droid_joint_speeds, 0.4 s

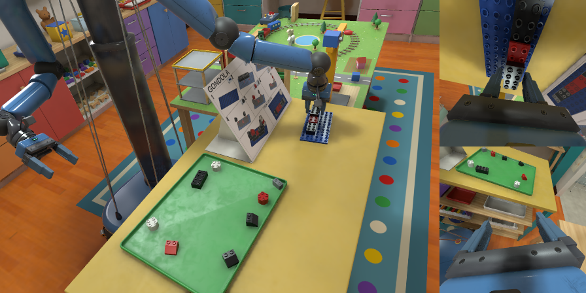R joints -1 -15 107 55 -72 81, 417 -38 139, 33 78 -53, 92 -15 35, 94. L joints 86 38 37 -16 -72 81, 62 782 42, -25 8 -97, -31 -95 0, 44. Torso joints 735. Base. Camera 1035 551 709, -76 -12 -64, -6 99 -12

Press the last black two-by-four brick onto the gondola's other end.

[0.00, 0.00, 0.00, 0.00, 0.00, 0.00, 0.00, 0.02, -0.16, 0.68, 0.08, -0.46, -0.15, 0.53, 0.000, 0.000, 0.000, 0.000]
